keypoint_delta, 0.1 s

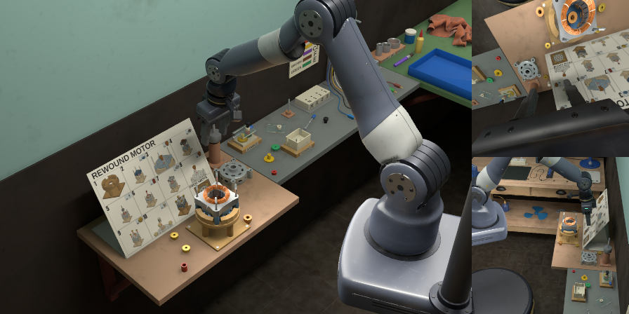R -65 983 1351, -14 98 12, -69 -1 -72, 54. Base. Camera 1189, -1 62 79, 100 1 0

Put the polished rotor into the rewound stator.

R499499549477498486518499528 B500500500
